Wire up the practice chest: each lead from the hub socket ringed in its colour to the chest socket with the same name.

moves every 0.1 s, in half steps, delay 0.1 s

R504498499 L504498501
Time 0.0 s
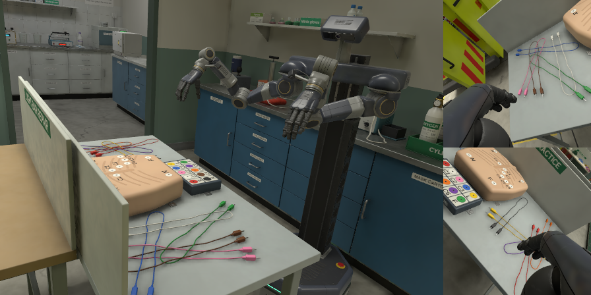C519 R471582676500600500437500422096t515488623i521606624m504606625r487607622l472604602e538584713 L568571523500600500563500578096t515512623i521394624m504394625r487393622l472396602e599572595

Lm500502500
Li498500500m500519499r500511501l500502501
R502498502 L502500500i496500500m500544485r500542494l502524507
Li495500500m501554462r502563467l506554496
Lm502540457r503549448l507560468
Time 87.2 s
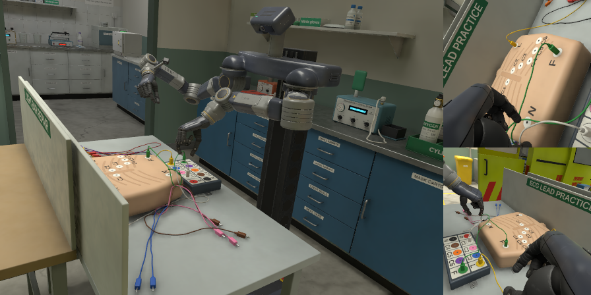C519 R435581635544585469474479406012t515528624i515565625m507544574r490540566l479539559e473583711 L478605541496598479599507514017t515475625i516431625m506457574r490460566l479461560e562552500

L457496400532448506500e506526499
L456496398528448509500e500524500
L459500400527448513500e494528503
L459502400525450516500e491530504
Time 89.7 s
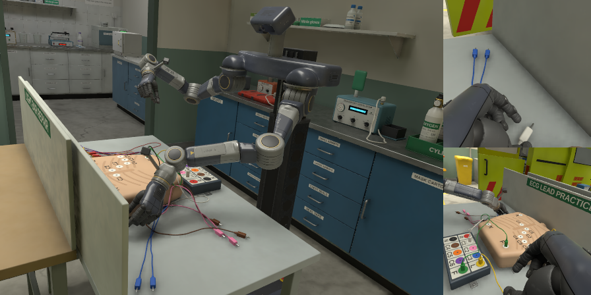C519 R435581635544585469474479406012t515528624i515565625m507544574r490540566l479539559e473583711 L442637474430570489473488596017t515475625i516431625m506457574r490460566l479461560e547587513

L493522497500506500500
L493520497
L496514499
L498508500
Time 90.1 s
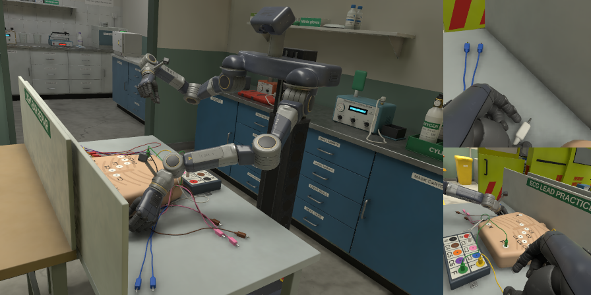C519 R435581635544585469474479406012t515528624i515565625m507544574r490540566l479539559e473583711 L440642473430570491476488596017t515475625i516431625m506457574r490460566l479461560e545588515

hold
Li499499501
Lt500494500i499502501
Li499503501
Lt500494500i500505500
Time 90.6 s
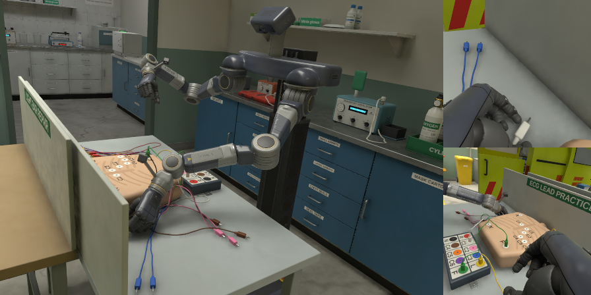C519 R435581636544585469474479406012t515528624i515565625m507544574r490540566l479539559e473583711 L440642473430570491476489596015t515474625i516432625m506457574r490460566l479461560e545588515

L502504502502502500500t500495500i500507500
Lt499495500i500507500
Lt499495500i500507500
Lt500495498i500506498
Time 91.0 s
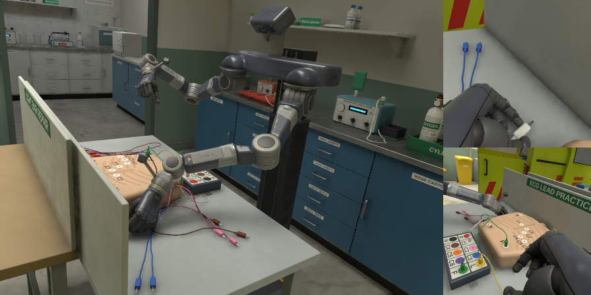C519 R435581635544585469474479406012t515528624i515565625m507544574r490540566l479539559e473583711 L440642473430570491476488596005t515468625i516438626m506457574r490460566l479461560e545588515

Lt502486495i502515494m500500498r500500498l500500498
L502502502t503477491i504522490m500500497r500500497
Lt503475490i504523490m500500497r500500497l501500497
Li504523490m500500497r500500497
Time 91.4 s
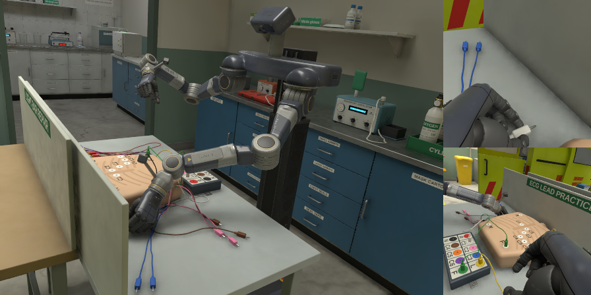C519 R435581635544585469474479406012t515528624i515565625m507544574r490540566l479539559e473583711 L440642473430571491476488596001t515465624i516442625m506456572r490460564l478461558e545588515

Lt503483494i502517493m500500497r500500497l501499498
Lt503491497i499511496m500500497r500500497l501500498
Lt504491497m500500497r500500497l500500498
Lm500500497l500500498
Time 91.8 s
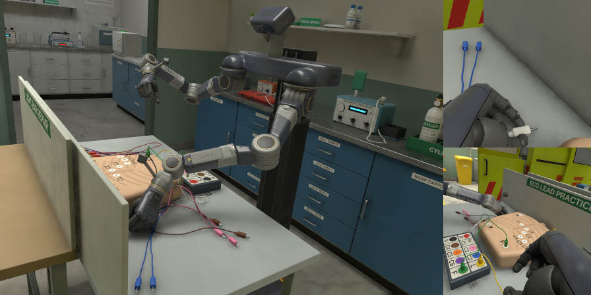C519 R435581636544585469474479406012t515528624i515565625m507544574r490540566l479539559e473583711 L440642473430571492476488596000t514464624i517442625m506456569r490460561l479460555e545588515

Lt504488496m500500497r500499497l500500498
Lt503485495i502514495m500500497l500499498
L504492501t502488496i502511496m500500497l500499498
L507474507t502485495i502514495m500499498r499499499
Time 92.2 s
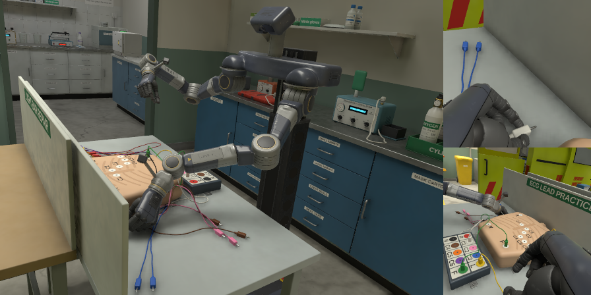C519 R435581636544585469474479406012t515528624i515565625m507544574r490540566l479539559e473583711 L440642473430571492476488596001t515465624i516442625m506456565r490459558l479460553e545588515

L512448510500502500500t502489497i501510497l500499499e514480479
L516426511501506494500r500499499
L520410506501514486500t503488496i502513495r500499499
L518398499504524477500t503485495i503517493r500498499
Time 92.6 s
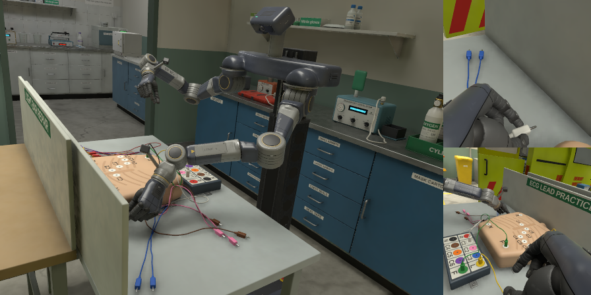C519 R435581635544585469474479406012t515528624i515565625m507544574r490540566l479539559e473584711 L442632475431572493478488597002t515464624i516441626m506455563r490458557l478459551e549585511

L519392490502532469500t503483494i503519492e505424473
L517392485499540464500i503518493e494414479
L515398485497544460500t503485495i503515494e480414490
L509404492494546456500t502490497i502511496
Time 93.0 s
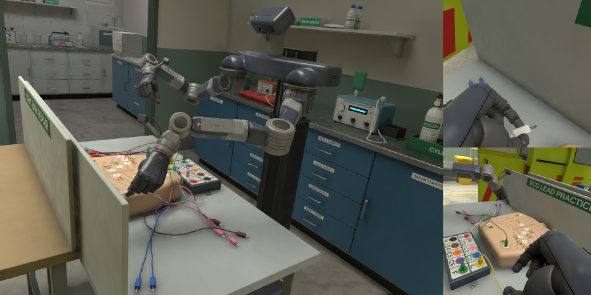C519 R435581635544585469474479406012t515528624i515565625m507544574r490540566l479539559e473583711 L447608473452587509501491600001t516465624i516442625m506455563r490457556l478458551e550565504

L498414509489550453500
L484434532485552452500
L474456554481552453500t502488496i502513495
L465474572477550455500t502485495i502516494
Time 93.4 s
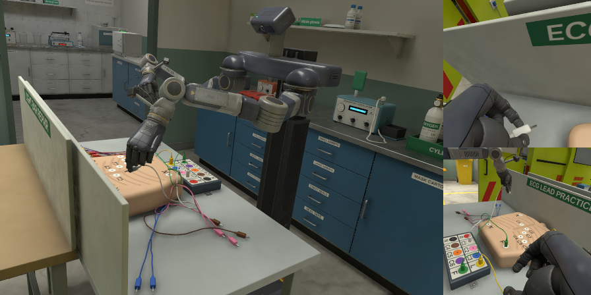C519 R435581635544585469474480406012t515528624i515565625m507544574r490540566l479539559e473583711 L446592477490599511535493593002t516465624i516441625m506455563r490457556l478458551e536551511

L459488583474548460500
L455496588469546465500t502488496i502513495e435480563
L456500590467544467500t502490497i502511496
L456500590466544470500
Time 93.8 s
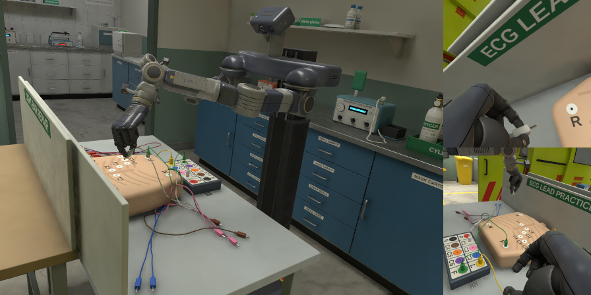C519 R435582636544585469474480406012t515528624i515565625m507544574r490540566l479539559e473584711 L437589495520597488565496576002t516465624i516442625m506455563r490457556l478458551e522547525

L456504590464544472500
L457510587461544475500
L459522583461542479500
L463546574462540483500
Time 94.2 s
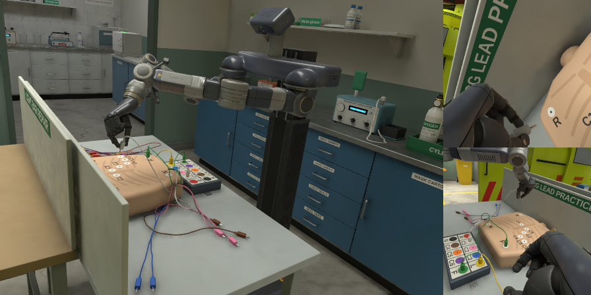C519 R435581636544585469474479406012t515528624i515565625m507544574r490540566l479539559e473584711 L427590513529584454586498551002t516465624i516441625m506455563r490457556l478458551e512549539

L472566558467534488500e479536539
L483578538483520495500e482536532
L494576520494506499500
L500562508
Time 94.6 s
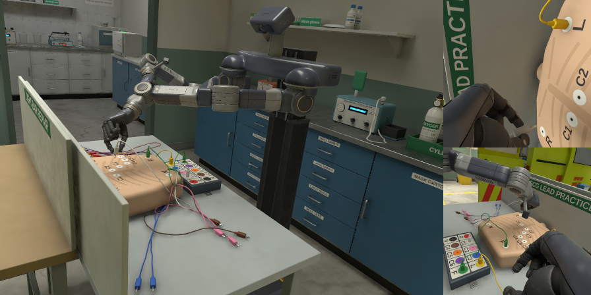C519 R435581636544585469474479406012t515528624i515565625m507544574r490540566l479539559e473583711 L421603523524571434594500534002t516465624i516441625m506455563r490457556l478458551e509554545

L502540502
hold
L504502499
hold
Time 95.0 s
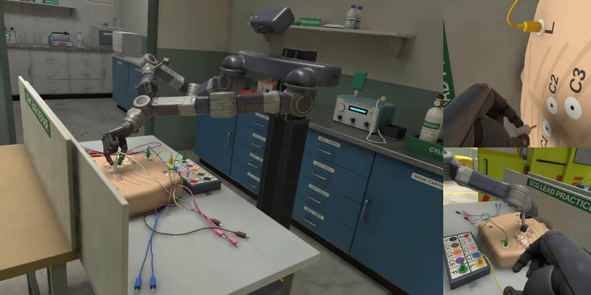C519 R435581636544585469474479406012t515528624i515565625m507544574r490540566l479539559e473583711 L421612524524570433594500534002t516465624i516441625m506455563r490457556l478458551e509560547

hold
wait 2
L506498499t500490497
hold
hold
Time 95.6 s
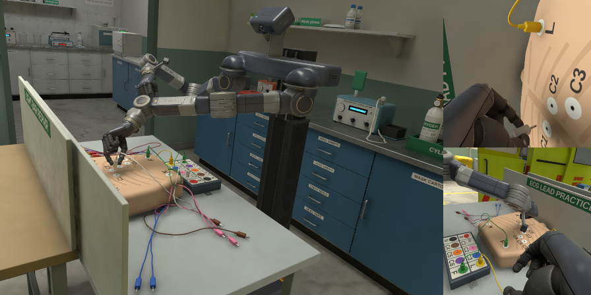C519 R435581636544585469474479406012t515528624i515565625m507544574r490540566l479539559e473583711 L421612524524570433594500534002t516465624i516441625m506455563r490457556l478458551e509560547

hold
L504484501502504498500
L504472501500508492500
L506484501499514484500
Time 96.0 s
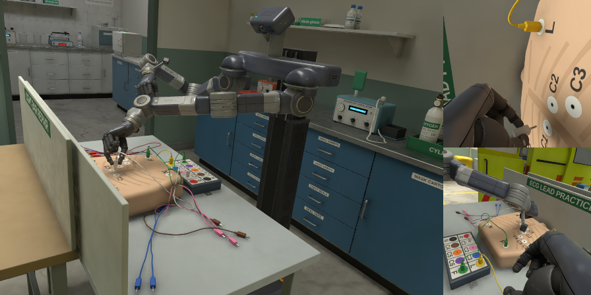C519 R435581636544585469474479406012t515528624i515565625m507544574r490540566l479539559e473583711 L421610524524570433595498532002t515465624i516441625m506455563r490457556l478458551e509558546

L507508503498520480500
L506522501499516486500
L506524499501506494500
L504516499
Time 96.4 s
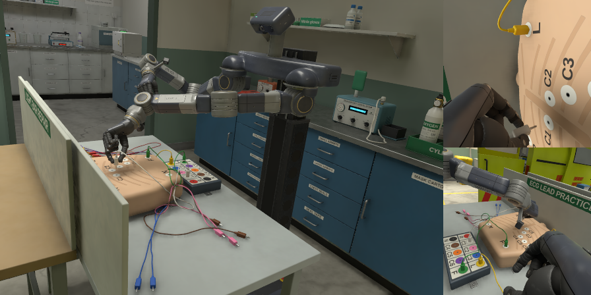C519 R435581636544585469474479406012t515528624i515565625m507544574r490540566l479539559e473583711 L422611524524567430597488522002t515465624i516441625m506455563r490457556l478458551e509559545

hold
L504498501500500500500
hold
L504498499
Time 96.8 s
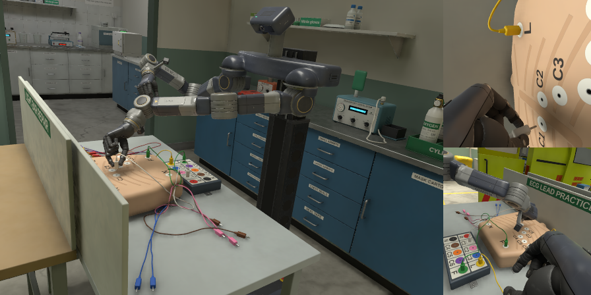C519 R435581636544585469474479406012t515528624i515565625m507544574r490540566l479539559e473583711 L422614525525567430597486521002t515465624i516441625m506455563r490457556l478458551e509560545

L504502499
L504506499498500502500
L504508499t502490497
L504510499
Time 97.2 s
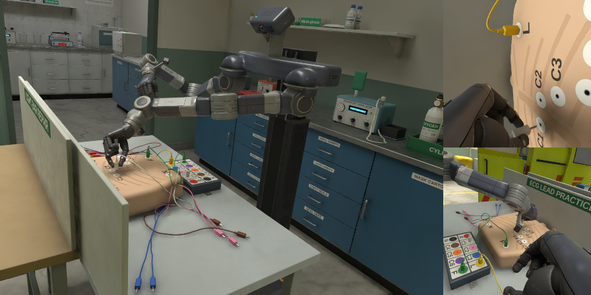C519 R435581636544585469474479406012t515528624i515565625m507544574r490540566l479539559e473583711 L422615525524567429597488521002t515465624i516441625m506455563r490457556l478458551e509561545

L504512499
L504510499
L504504499
hold
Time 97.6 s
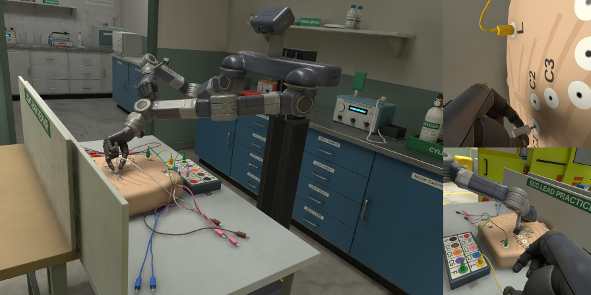C519 R435581636544585469474479406012t515528624i515565625m507544574r490540566l479539559e473583711 L422617524524567429597487521002t515465624i516442625m506455563r490457556l478458551e509562546

L504500499
hold
Lt503489496
L506506499499500506500
L506510501496500511500t503488496i502512496
